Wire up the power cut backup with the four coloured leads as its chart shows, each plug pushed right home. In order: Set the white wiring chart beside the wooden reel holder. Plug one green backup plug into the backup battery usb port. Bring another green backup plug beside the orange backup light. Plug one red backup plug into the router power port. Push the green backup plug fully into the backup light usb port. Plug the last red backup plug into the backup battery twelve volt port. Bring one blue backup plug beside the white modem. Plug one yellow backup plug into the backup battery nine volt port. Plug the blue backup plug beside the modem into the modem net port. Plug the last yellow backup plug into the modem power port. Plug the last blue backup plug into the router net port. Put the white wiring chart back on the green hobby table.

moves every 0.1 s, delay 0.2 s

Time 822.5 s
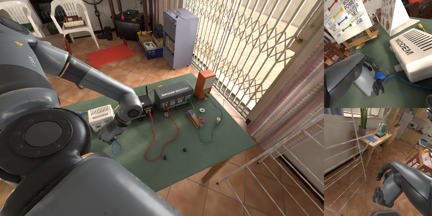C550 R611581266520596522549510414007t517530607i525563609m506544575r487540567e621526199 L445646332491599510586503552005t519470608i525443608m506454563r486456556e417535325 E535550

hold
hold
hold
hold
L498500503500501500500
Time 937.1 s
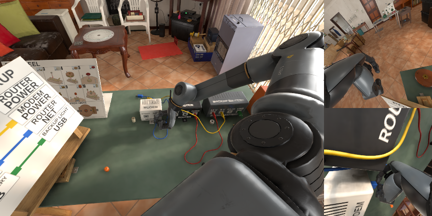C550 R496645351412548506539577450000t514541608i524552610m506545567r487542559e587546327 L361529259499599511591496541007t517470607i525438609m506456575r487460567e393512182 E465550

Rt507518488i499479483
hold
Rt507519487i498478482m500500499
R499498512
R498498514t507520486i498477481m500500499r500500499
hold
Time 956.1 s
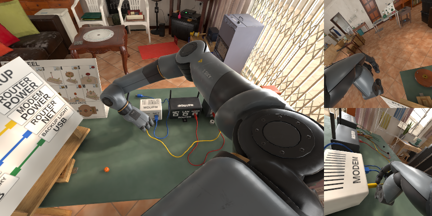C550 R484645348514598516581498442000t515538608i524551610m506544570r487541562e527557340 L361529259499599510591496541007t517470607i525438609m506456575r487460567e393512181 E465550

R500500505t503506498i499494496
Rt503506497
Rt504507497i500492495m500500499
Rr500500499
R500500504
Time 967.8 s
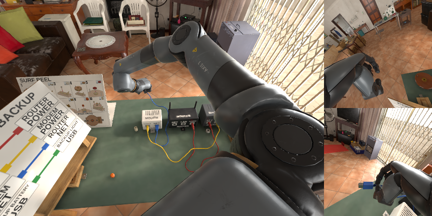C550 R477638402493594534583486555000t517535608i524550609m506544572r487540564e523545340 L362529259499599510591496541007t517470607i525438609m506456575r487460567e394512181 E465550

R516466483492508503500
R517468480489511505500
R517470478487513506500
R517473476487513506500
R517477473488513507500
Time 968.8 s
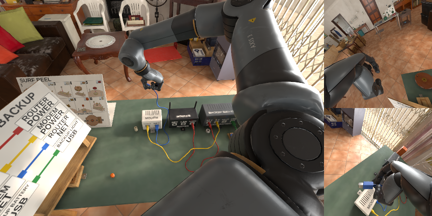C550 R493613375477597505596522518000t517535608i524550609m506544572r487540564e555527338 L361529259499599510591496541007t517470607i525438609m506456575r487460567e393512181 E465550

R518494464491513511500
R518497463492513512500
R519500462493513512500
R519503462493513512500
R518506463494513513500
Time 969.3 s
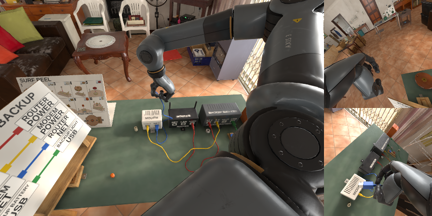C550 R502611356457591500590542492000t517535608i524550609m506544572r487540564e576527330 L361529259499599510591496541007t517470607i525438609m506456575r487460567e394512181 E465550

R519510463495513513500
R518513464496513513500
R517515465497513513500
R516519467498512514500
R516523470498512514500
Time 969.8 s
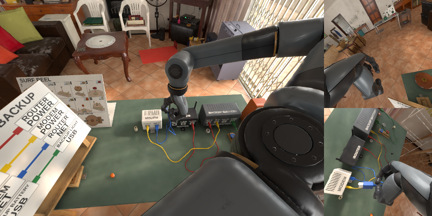C550 R511616337437578506573561468000t517535608i524550609m506544572r487540564e596528313 L361529259499599510591496541007t517470607i525438609m506456575r487460567e393512181 E465550

R515529476499513514500
R513533484501513514500e512502479
R510537493501513514500
R508537501502512513500
R507530504502509509500
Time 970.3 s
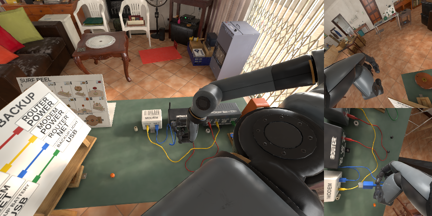C550 R517632326422559523545577455000t517535608i524550609m506544572r487540564e604529301 L362529259499599511591496541007t517470607i525438609m506456575r487460567e393512182 E465550

R504520505502506506500
R502515504502505504500
R499513502501505505500
R499513503501505506500
R505515505502504502500
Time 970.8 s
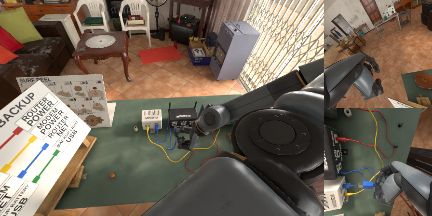C550 R519644328419547535528584453000t517535608i524550609m506544572r487540564e601532307 L362529259499599511591496541007t517470607i525438609m506456575r487460567e393512181 E465550

R507514505e500506506 L500500500
R503510503e503508502
R502512501e502511502
R501511501e502512502
R501511502e503511502
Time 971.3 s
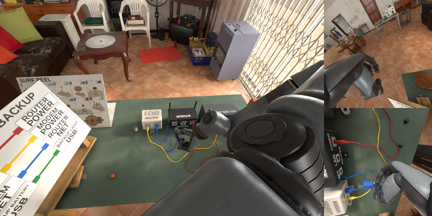C550 R520650331419545538525585454000t517536608i524550609m506544572r487540564e601536310 L361529259499599510591496541007t517470607i525438609m506456575r487460567e393512181 E465550

R500509503m500500499r500500499e503510502
R500509503e502510502
R501510503
R501515505
R501520507r500500499
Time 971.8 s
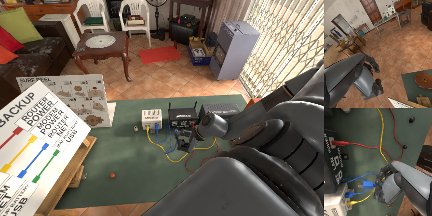C550 R520655332419544538525585454000t517536608i524550609m506544571r487540563e601541311 L361529259499599510591496541007t517470607i525438609m506456575r487460567e393512181 E465550

R500515505
R500506502t501505497
Rt501506497i500495497m500500499
Rt501507497r500501499
R500500500i500494496m500500498
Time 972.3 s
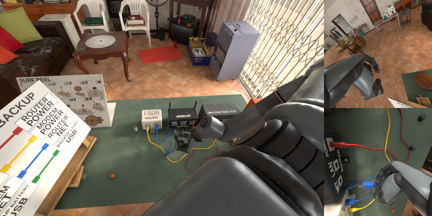C550 R520661334419545538525585454000t517536608i524550609m506544570r487540562e601547312 L361529259499599510591496541007t517470607i525438609m506456575r487460567e393512181 E465550

R501505506501499501500t501508496r500501498
R502510512501498502500i499493495m500500498
R503512514502497502500t501509496i499492495
R502511514502497501500t501510495m500501498r500500499
R501508514501498501500i499491494r500500499
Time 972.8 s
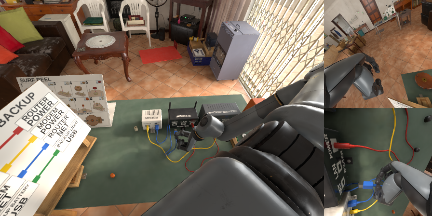C550 R521664338417542537524586456000t517536608i524550609m506544568r487542560e603552311 L361529259499599510591496541007t517470607i525438609m506456575r487460567e393512181 E465550

R499505514t501511495m500501498r500500498
R499503509t501511494i499490493
Rt501512494m500500498r500501498
Rt502513493i499489492
hold
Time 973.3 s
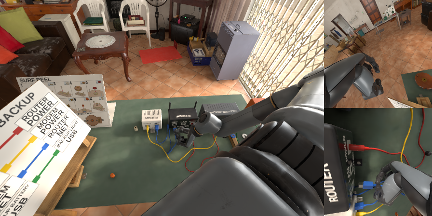C550 R521667343416541536524587457000t517536608i524550609m506545565r487542558e602556311 L361529259499599510591496541007t517470607i525438609m506456575r487460567e394512181 E465550

Rm500500499
Rr500500499
R500500502
R499500507
R499500510
R499500509
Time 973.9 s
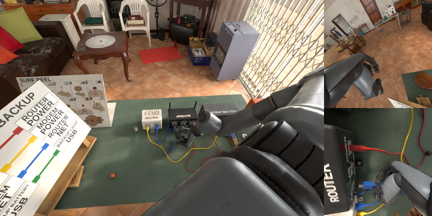C550 R521667345416541536525587457000t517536608i524550609m506545564r486543556e602556312 L361529259499599510591496541007t517470607i525438609m506456575r487460567e393512181 E465550

R500500507
R499500508
R499500507
Rt502515492i499487491
Rt503517490i499485488
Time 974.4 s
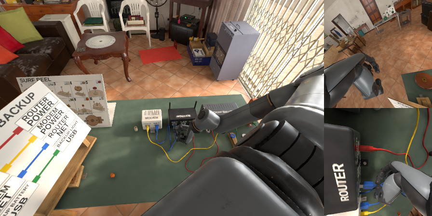C550 R520667348416541535524587457000t517536608i524550609m506545564r486543556e601556313 L361529259499599511591496541007t517470607i525438609m506456575r487460567e393512182 E465550

Rt504519489i499483487
Rt504520488i499482486
Ri499482485
R500499504t504521487i499481484r500500501
R500499506m500500501
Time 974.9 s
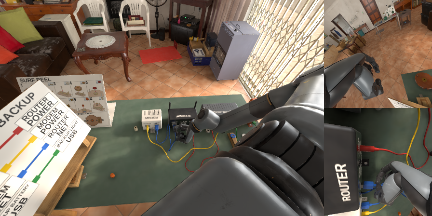C550 R520667349416541536524587457000t517537608i524550609m506545564r486543556e601556313 L361529259499599511591496541007t517470607i525438609m506456575r487460567e393512182 E465550

R500500509t504522486
R500500511i499480483
R500499512t505522486
R500499512t506522486i499479482m500500499
R500499512t506523485i498478481
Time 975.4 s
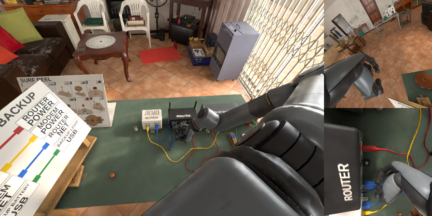C550 R520667350416541535525587456000t515538607i524550609m506545565r486543557e600557314 L361529259499599511591496541007t517470607i525438609m506456575r487460567e393512182 E465550

Rr500500499
hold
hold
R500500512
R500500513
R500499514
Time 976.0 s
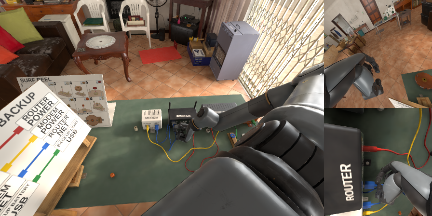C550 R520667351416541535525587456000t514539607i524550609m506545564r486543556e600557314 L361529259499599511591496541007t517470607i525438609m506456575r487460567e393512182 E465550

R500499515
Rt509520487i498477479
hold
hold
hold
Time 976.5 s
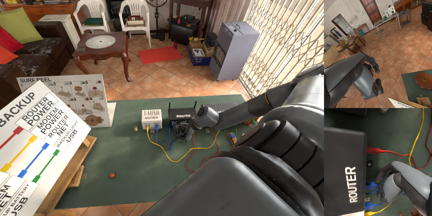C550 R521667352416542535525586456000t512543605i524550610m506545564r486543556e600557315 L361529259499599511591496541007t517470607i525438609m506456575r487460567e393512182 E465550

hold
R498498505
R498497499
R498497495
R498498491
R498498491
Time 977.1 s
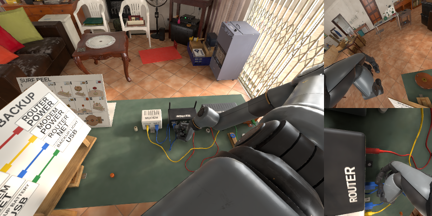C550 R521667351416542536524587457000t513543605i524550610m506545564r486543556e600556313 L361529259499599510591496541007t517470607i525438609m506456575r487460567e393512181 E465550

hold
Rt509520486i498478479
hold
R499498494
R499498499t509521486
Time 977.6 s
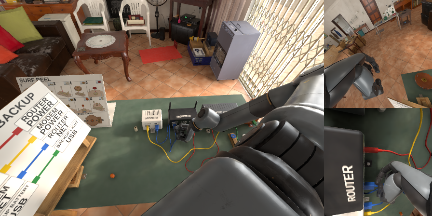C550 R521667350416541536524587457000t512543606i524548610m506545564r486543556e601556312 L361529259499599510591496541007t517470607i525438609m506456575r487460567e393512181 E465550

R499498504
R499498505
hold
hold
hold
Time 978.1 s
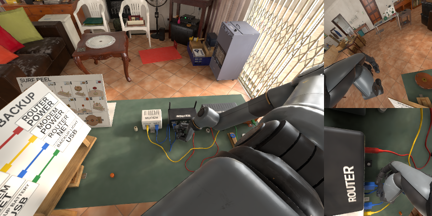C550 R521667351416542535524587456000t513544606i524549610m506545564r486543556e600557314 L361529259499599511591496541007t517470607i525438609m506456575r487460567e393512182 E465550

R500497502t508518488i498480482m500500501r500500501
R500496499t506506495i499492491m500499505r500499504
Rt503492500i501508498m500500506r500497507
Rt504487502i501513499m500499508r500499506
Rt505486502i501513499m500500507r500500506
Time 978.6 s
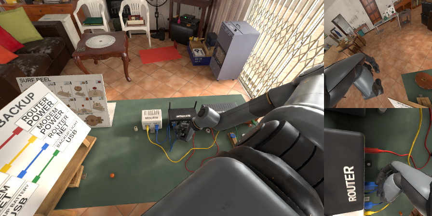C550 R521666351416541536524587457000t512542605i524552610m506544568r487541560e601556313 L361529259499599510591496541007t517470607i525438609m506456575r487460567e393512181 E465550

R502498499t504489502i501508500r500500504
R507497498t501497500i500502500
R512493498
R515486496t499502500
R513478494i500499500
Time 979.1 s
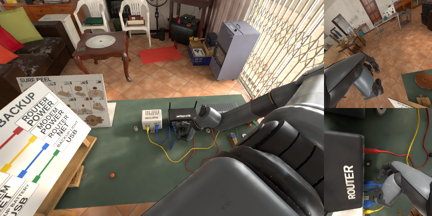C550 R524665350416541536525587457007t518529607i525563609m506544575r487540566e602554311 L361529259499599510591496541007t517470607i525438609m506456575r487460567e394512181 E465550

R507468494
R502460494
R500456493
R499455492e483441494
R500457492500500499500
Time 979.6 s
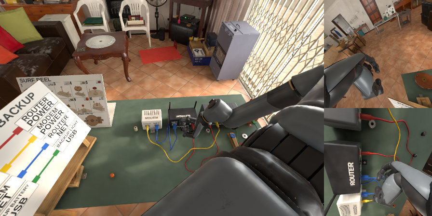C550 R527646347416541536524587457006t517530608i525562609m506544575r487540566e601532308 L361529259499599510591496541007t517470607i525438609m506456575r487460567e393512181 E465550

R500460495
R501477496
hold
hold
hold
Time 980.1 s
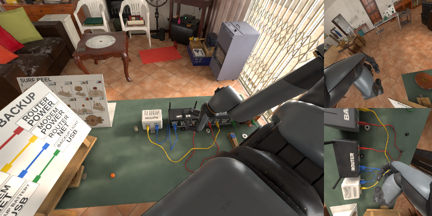C550 R527631344417542536525587457006t517530608i525562609m506544575r487540566e595514303 L361529259499599511591496541007t517470607i525438609m506456575r487460567e394512182 E465550

hold
R500499499
R500499499 Lt500500502i500498502m500500501
Lt500506507i501490510m500499511r500501505
Lt499522515i502474516m500490531r500499524
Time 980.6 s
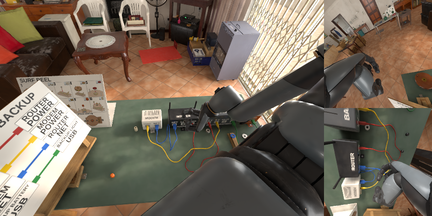C550 R527631344416541536525587457006t517530608i525562609m506544575r487540566e595514303 L361529259499599511591496541007t517470608i525437610m506456575r487460567e394512181 E465550

Lt500535513i503464511m500462545r499473549
Lt501532507i503470503m500440536r495439547
Lt501520500i501485499m500448516r495440527
Lt500509499i501493499m500475501r497465506
Lt500505499m500491499r499486498
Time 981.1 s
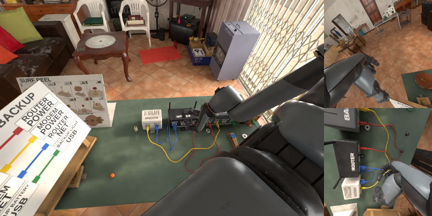C550 R527631344416541536525587457006t517530608i525562609m506544575r487540566e595514303 L361529259499599510591496541092t517508623i529396624m506402626r484409623e393512181 E465550

Lr499492499
hold
Lm500499500
R505494503 L504505507500501500500t500495501i499510501m500506500r501506500
R514483507 L510515520500502499500t500489502i499515501m500512500r501512500
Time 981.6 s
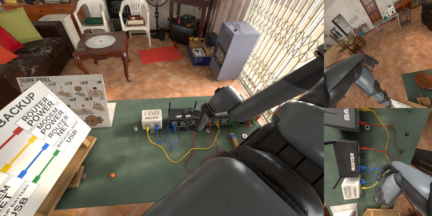C550 R527631344416541536525587457006t517530608i525562609m506544575r487540566e595514303 L361529259499599510591496541096t517513622i529394623m506394625r482393621e393512181 E465550

R522474511499499498500 L513523529500506498500t500489501i499514500m500512500
R525469514497496495500 L514524531500512496500t500488500i499512500m500512500r501510499
R525468515496493492500e473470488 L513523531500516494500t500488500i499513500m500512500r501511500
R524468515495491488500e476477490 L513523530499517494500t500487500i499513500m500512500r501512500
R523469514495489486500e485485490 L513523529499517494500t500486500i499505500m500512500r501512500
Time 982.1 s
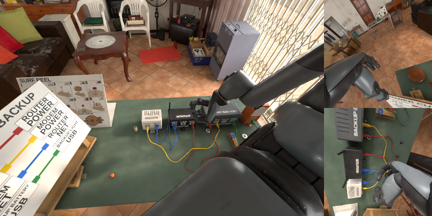C550 R539617349418549530533583456006t517530608i525562609m506544575r487540566e585499296 L368540273506599509596491526066t517496623i527416625m506411625r484410621e392510188 E465550

R524469514495489485500e497493491 L514523530499517494500t500489500i500505500m500506500r501511500
R525469515496489485500e504498491 L514523531499518494500t500497500m500505500r500505500
R525470515497489484500e505500494 L515522531499518494500t500498500m500504500r500504500
R523470515498489484500e504501496 L514523530498517494500t500498500i500502500m500502500
R523469515499490484500e502500497 L512524529498517495500t501486498i499508499m500504499
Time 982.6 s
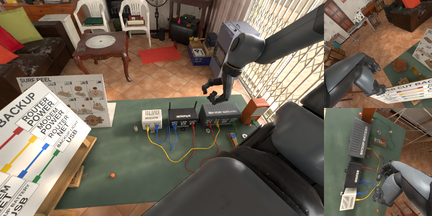C550 R552601356431572511562566459006t517530608i525562609m506544575r487540566e582495291 L376552289519598502598481495043t517484624i526425625m506423625r485423621e390508197 E465550

R523469515500490484500e501500498 L511526528498515496500t500499500i500501500m500501500
R523469514501489484500e501500498 L511527524499510497500i500498500
R522470514501489484500e502500498 L508522516500505498500t499506501
R523470513502489484500e502500498 L504510507500502499500m500499500
R523470513504489484500e503500496 L501501501
